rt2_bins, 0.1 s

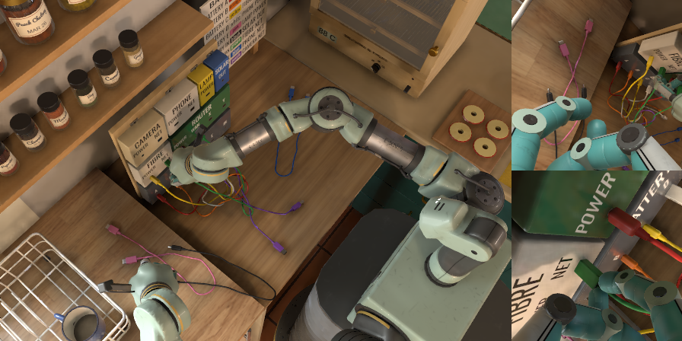R 666 95 172, 59 0 -81, -81 1 -59, 16, tips 0 27 99, 8 6 146, -8 6 145. L 487 339 297, 58 -27 -77, 70 -32 64, 20, tips 0 -28 101, 12 -7 146, -11 -7 146. Base. Camera 148 435 1333, 27 -36 -89, -77 -64 2

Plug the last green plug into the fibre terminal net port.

0 128 128 128 128 128 128 255 128 128 128 128 129 129 128 129 129 128 128 128 128 128 128 218 128 128 128 128 128 128 128 128 128 128 128 128
